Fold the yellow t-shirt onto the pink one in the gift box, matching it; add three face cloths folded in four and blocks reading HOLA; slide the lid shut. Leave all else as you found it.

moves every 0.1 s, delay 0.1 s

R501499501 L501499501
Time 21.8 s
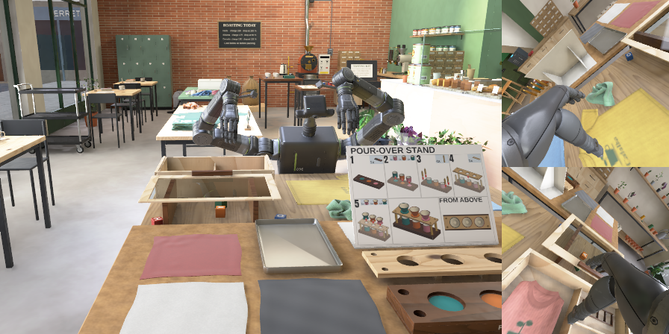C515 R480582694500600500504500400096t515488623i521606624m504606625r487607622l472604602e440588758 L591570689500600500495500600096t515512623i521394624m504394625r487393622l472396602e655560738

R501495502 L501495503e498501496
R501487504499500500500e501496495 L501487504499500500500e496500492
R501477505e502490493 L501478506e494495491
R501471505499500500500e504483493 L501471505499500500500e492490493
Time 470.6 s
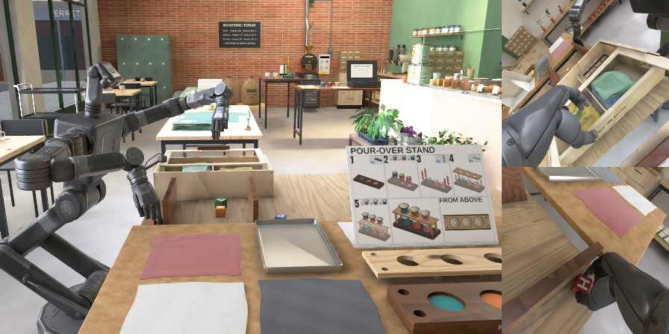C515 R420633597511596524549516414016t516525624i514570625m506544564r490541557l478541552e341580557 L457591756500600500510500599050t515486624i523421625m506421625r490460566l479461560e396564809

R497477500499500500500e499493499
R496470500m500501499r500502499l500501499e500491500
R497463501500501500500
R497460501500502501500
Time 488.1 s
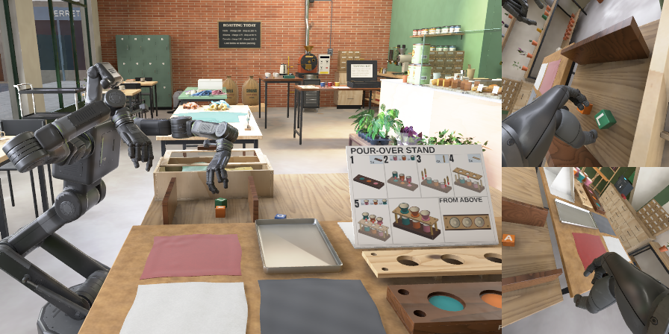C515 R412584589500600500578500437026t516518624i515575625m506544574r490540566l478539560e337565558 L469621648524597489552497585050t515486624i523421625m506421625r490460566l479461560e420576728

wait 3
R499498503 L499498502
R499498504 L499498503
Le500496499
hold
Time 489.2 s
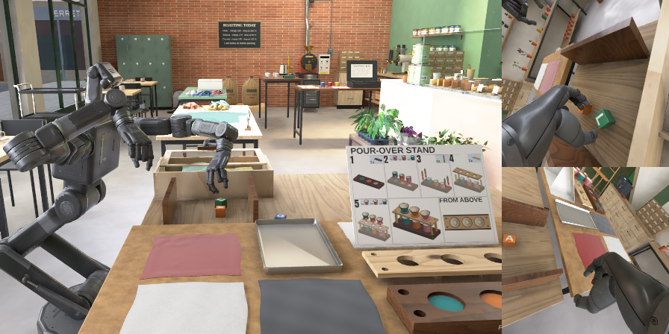C515 R412584590500600500578500437026t516518624i515575625m506544574r490540566l478539560e337565558 L469621649524597489552497585050t515486624i523421625m506421625r490460566l479461560e421575728

L498515502500501500500t500498500m500502500l501500500
L498518502t500493500i500503500m500503500r500500499
L499519502t500501500i501500500m500500501r500500501
L498518502r500500501
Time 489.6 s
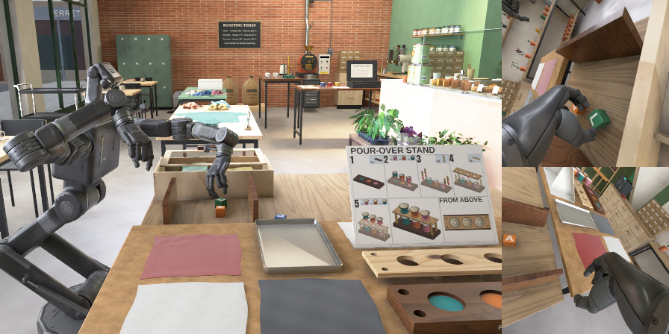C515 R412584590500600500578500437026t516518624i515575625m506544574r490540566l478539560e337565558 L469628649523597489553497585042t515481624i523423625m506424625r490460566l479461559e421579728

L499514502500500499500i500499500r500500501
L498509501
L498504501r500500499
R499499501
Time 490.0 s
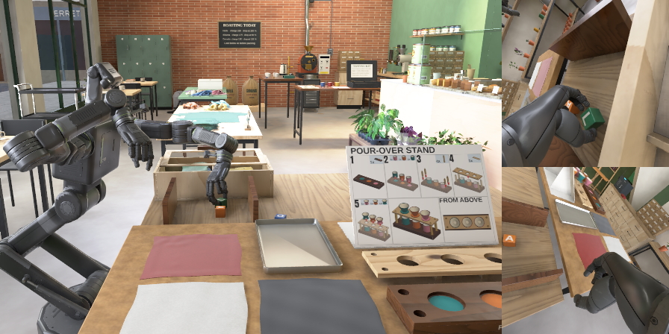C515 R412584590500600500578500437026t516518624i515575625m506544574r490540566l478539560e337565558 L469633649524596489553496585046t515483624i524423625m506423626r490460567l479461560e421582729

hold
L499499501
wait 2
Lt500495500i500504500m500506499
hold
Li500504500
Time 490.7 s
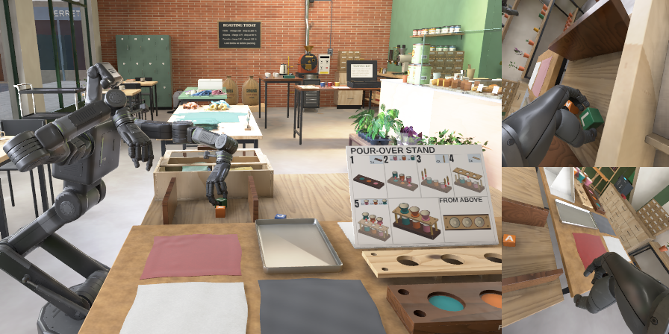C515 R412584590500600500578500437026t516518624i515575625m506544574r490540566l478539560e337565558 L469633649524596489553496585042t515481624i523424625m506426625r490460566l479461560e421582729

Lt500497500i500504500m500505500
Lt500497500i500504500
Lt500497500i500504500m500504500
Lt500501500i500504500m500499500
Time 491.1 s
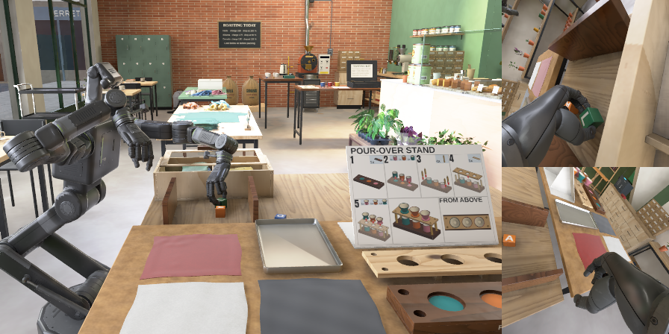C515 R412584590500600500578500437026t516518624i515575625m506544574r490540566l478539560e337565558 L469633649524596489553496585034t515478624i523429625m506431625r490460566l479461560e421582729

Li500504500
Lt500495499i500501500m500503499
Lt501483497i499504499m500508498r500500498l500500498
Lt502474493i499509497m500512496r500500497
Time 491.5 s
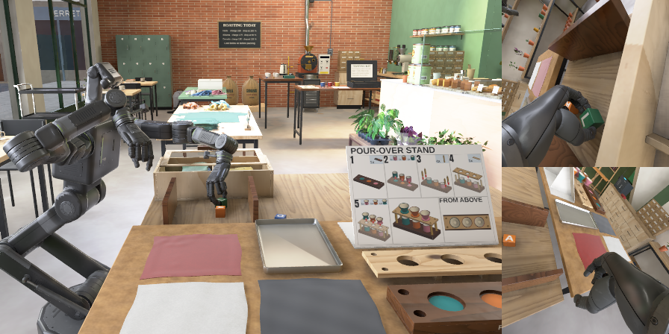C515 R412584590500600500578500437026t516518624i515575625m506544574r490540566l478539560e337565558 L469633649524596489553496585033t515479624i524431625m506431625r490460566l479461560e421582729

Lt502474493i499511497m500512496l500500497
Li499513497m500513496r500500497
Lr500500497l501499497
hold
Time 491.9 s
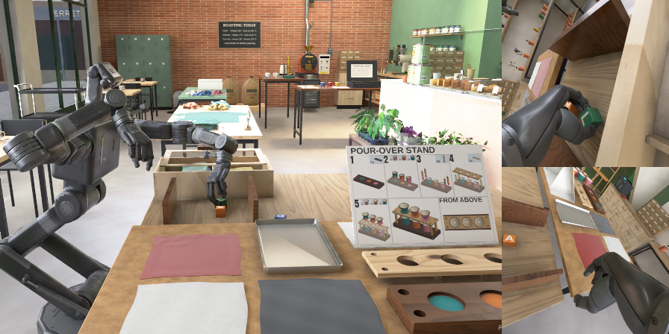C515 R412584590500600500578500437026t516518624i515575625m506544574r490540566l478539560e337565558 L469633649524596489553496585030t515476624i524431625m507432625r490460562l479461556e421582729

Lt502475492m499513495r500500497l501499498
Ll500500498
Lr500499497l500500498
hold
L499498501l500499498
L499492501r499499498
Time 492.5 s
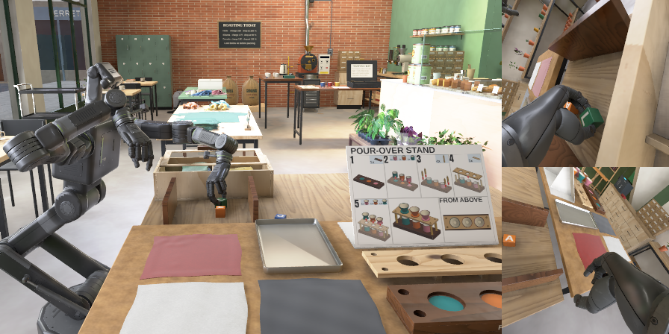C515 R412584590500600500578500437026t516518624i515575625m506544574r490540566l478539560e337565558 L469633649524596489553496585029t515476624i524432625m506432625r491459558l479460552e421582729

L499484501
L499474501499500500500
L498469502r500498499l500499499
L498464502e499479498
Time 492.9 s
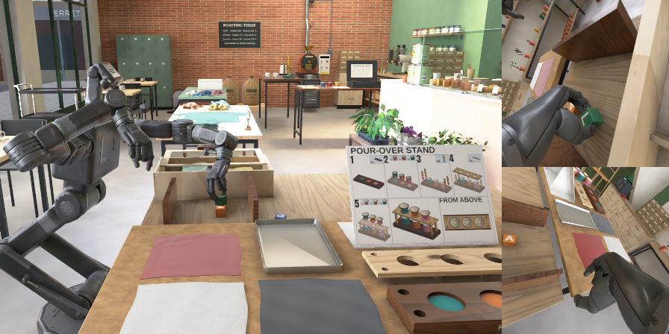C515 R412584590500600500578500437026t516518624i515575625m506544574r490540566l478539560e337565558 L469627649524596489553497585029t515476624i524432625m506432625r490458556l479459551e421578730

L497461502500499500500
L495457503500494500500
L492456506500489500500
L490461509500484500500
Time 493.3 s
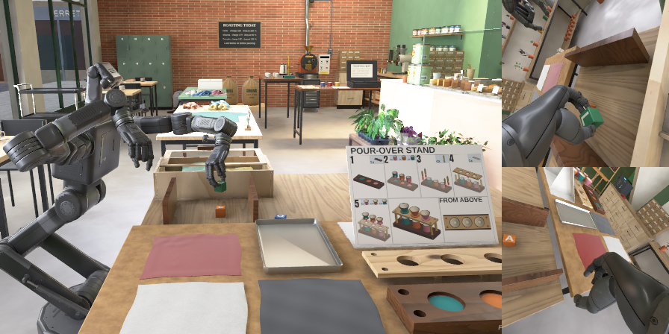C515 R412584590500600501578500437026t516518624i515575625m506544574r490540566l478539560e337565558 L468610650525596491547497588029t515476624i524432625m506432625r490457556l478458550e421568733

L488469510500482500500e499472528
L487481510500482501500e498476526
L487489509500483501500e496478523
L488494509499483501500
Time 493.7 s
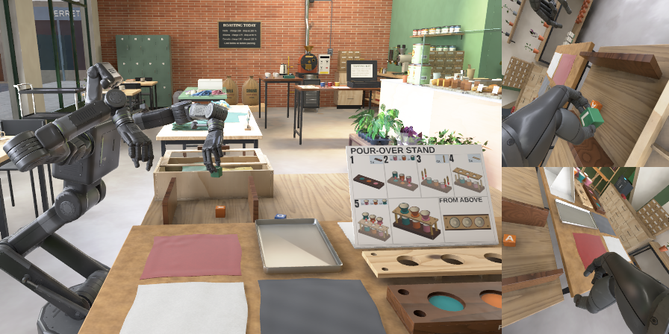C515 R412584590500600500578500437026t516518624i515575625m506544574r490540566l478539560e337565558 L464601653526597496527496596029t515476624i524432625m506432625r490457556l478458550e420559744

L488494510499483500500
L487496510499483500500
L487496510500483500500
L487496510500483500500
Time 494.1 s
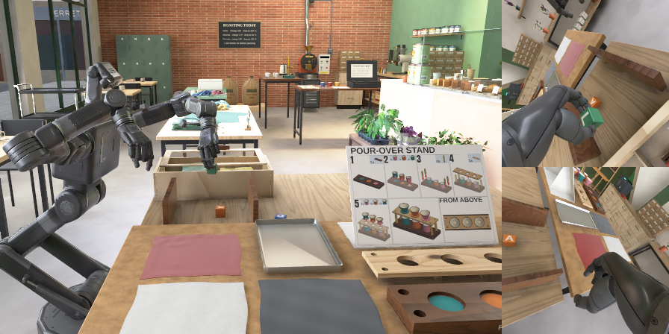C515 R412584590500600500578500437026t516518624i515575625m506544574r490540566l478539560e337565558 L459600657526597502502497600029t515476624i524432625m506432625r490457556l478458550e418551752

L487496510500483500500
L487497511500483500500e486471504
L487497510500483500500e485471501
L487497510500482500500
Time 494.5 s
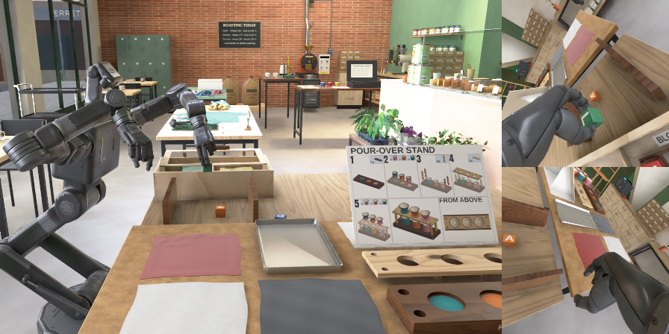C515 R412584590500600500578500437026t516518624i515575625m506544574r490540566l478539560e337565558 L454599661525597507482497598029t515476624i524432625m506432625r490457556l478458550e413540754

L487497510500482501500
L488498511500483501500
L488498511500483500500
L487498511500483500500
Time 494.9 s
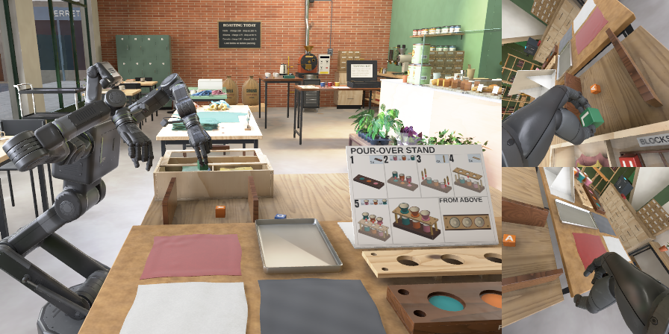C515 R412584590500600500578500437026t516518624i515575625m506544574r490540566l478539560e337565558 L449599665522597514457497590029t515476624i524432625m506432625r490457556l478458550e407531754

L487498510500482500500e490487496
L488498510500483500500e492491496
L488499511501483500500e495494497
L488499511501483500500e496495497
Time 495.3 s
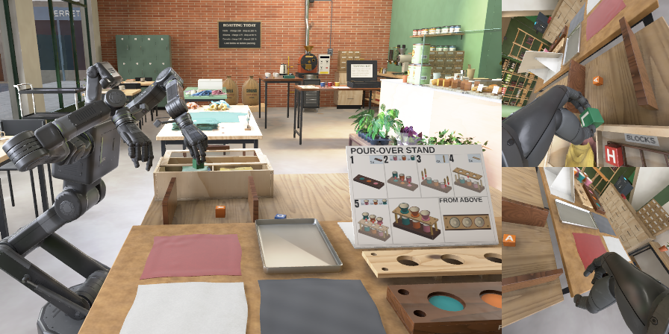C515 R412584590500600500578500437026t516518624i515575625m506544574r490540566l478539560e337565558 L444598669518597519437497577029t515476624i524432625m506432625r490457556l478458550e403526753

L488499511500483500500e496496496
L488500511500483500500e497497497
L488500511500483500500e499499497
L488500511500483500500
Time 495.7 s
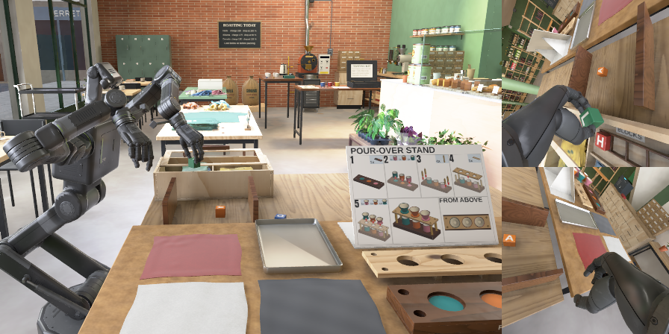C515 R412584590500600500578500437026t516518624i515575625m506544574r490540566l478539560e337565558 L440598673513597522420497561029t515476624i524432625m506432625r490457556l478458550e402525752

L488501512500483500500
L488501512500483500500t503475493
L488502512500483500500e498498493
L488502511500483500500e503503495
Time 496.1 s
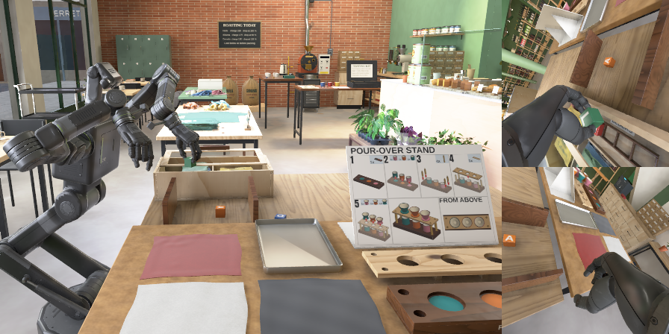C515 R412584590500600500578500437026t516518624i515575625m506544574r490540566l478539560e337565558 L436599677509597524410497543030t516476624i524432625m506432625r490457556l478458550e400523750

L489503511500483501500
L489503511500483501500
L488503511501483500500
L488503511501483500500
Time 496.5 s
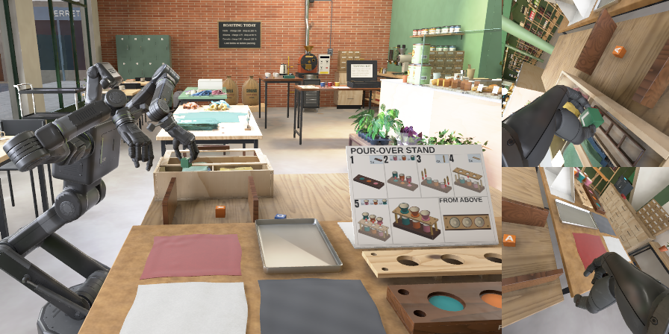C515 R412584590500600500578500437026t516518624i515575625m506544574r490540566l478539560e337565558 L431601681502597525402496521030t516476624i524431625m506432625r490457556l478458550e400523748

L488505511500483500500
L488513510500482500500
L489521510500482500500
L492527506500488501500e504506483
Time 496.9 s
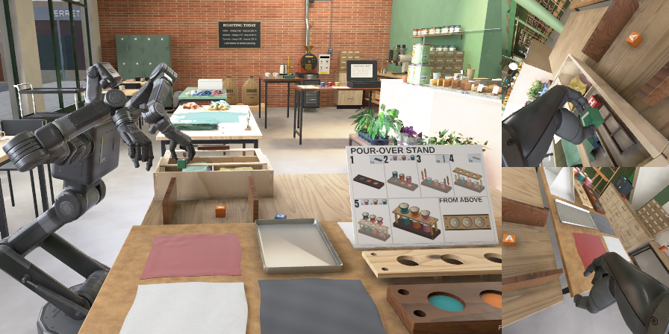C515 R412584590500600500578500437026t516518624i515575625m506544574r490540566l478539560e337565558 L426606685495597525400497494030t516476624i524431625m506432625r490457556l478458550e400523743

L496527504
L498522501
L499516501500500500500
L499508501
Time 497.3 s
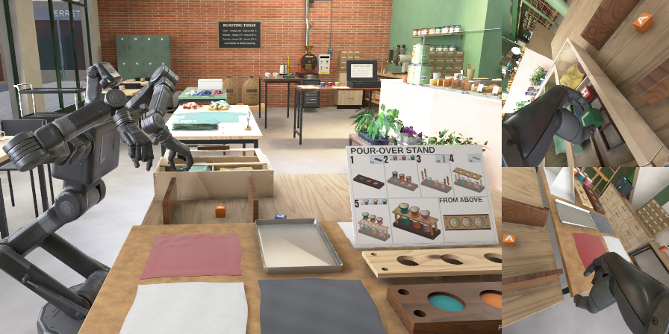C515 R412584590500600500578500437026t516518624i515575625m506544574r490540566l478539560e337565558 L425615685493597525401496490030t516476624i524431625m506432625r490457556l478458550e402526739

hold
hold
hold
L500499501500501500500
L500499500500502500500
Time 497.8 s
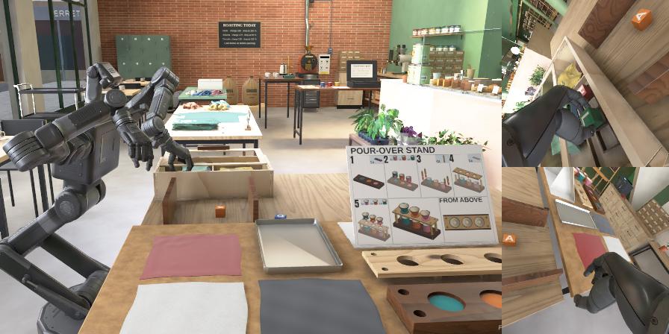C515 R412584590500600500578500437026t516518624i515575625m506544574r490540566l478539560e337565558 L425616686493597525401496490030t516476624i524431625m506432625r490457556l478458550e402526739

L500499500500503500500
L499500500
L499501501
L499503501e504505499
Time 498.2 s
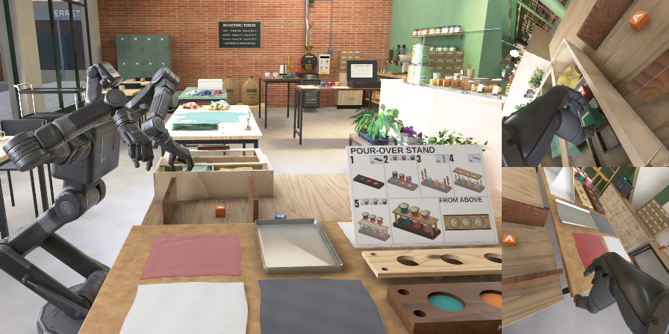C515 R412584590500600500578500437026t516518624i515575625m506544574r490540566l478539560e337565558 L425617685494596526400496493030t516476624i524431625m506432625r490457556l478458550e403527739

L499504501e507509500
L499504501e509511501
L500504501e507509501
L499504501
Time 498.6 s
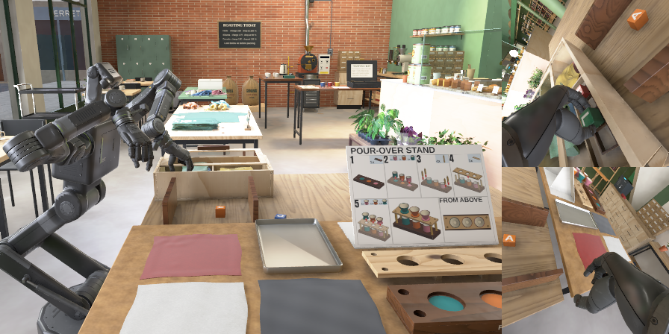C515 R412584590500600500578500437026t516518624i515575625m506544574r490540566l478539560e337565558 L425618685494596526400496492030t516476624i524431625m506432625r490457556l478458550e406530740

L499504501t501475492
L499502501
L499501501
hold
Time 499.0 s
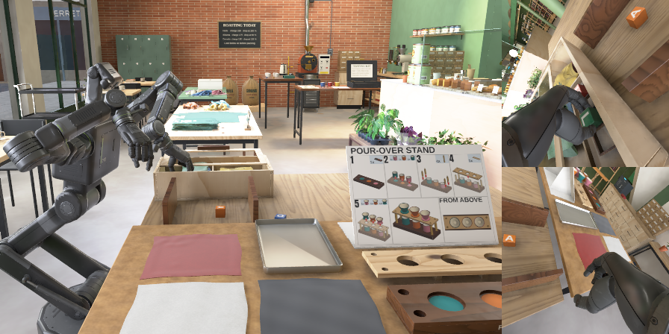C515 R412584590500600500578500437026t516518624i515575625m506544574r490540566l478539560e337565558 L425620685494596526400496492029t515476624i524432625m506432625r490457556l478458550e406531739

L499500501
hold
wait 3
L500500500
hold
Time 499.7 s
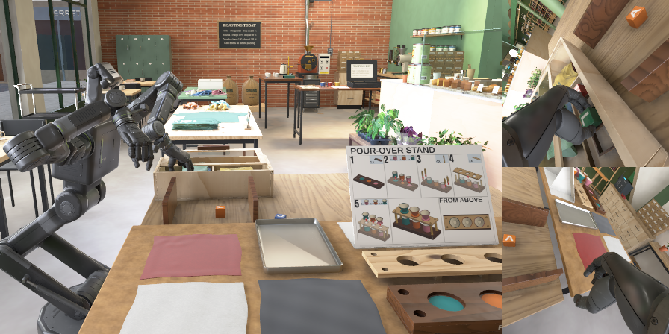C515 R412584590500600500578500437026t516518624i515575625m506544574r490540566l478539560e337565558 L425620685494597526400496492029t515476624i524432625m506432625r490457556l478458550e406531739

hold
L499499501
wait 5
Lt501485496i499507498m500508497
Lt500497500i500501500m500501500
Lt500501500i500499500m500499500
Lt500501500i500498500m500498500
